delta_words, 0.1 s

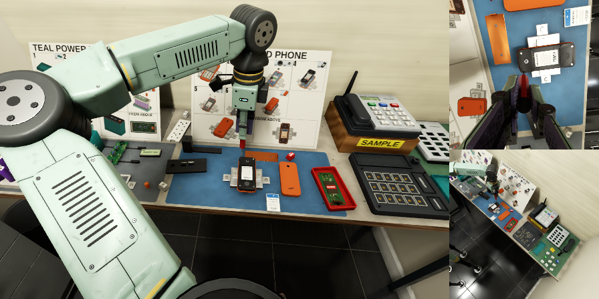R 50 374 441, 0 100 0, -22 0 -97, 13. Base. Head 4 45. Camera 1319, 0 71 70, 100 0 0

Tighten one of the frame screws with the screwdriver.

R down 2 tipaway 0 close 13 B500500500
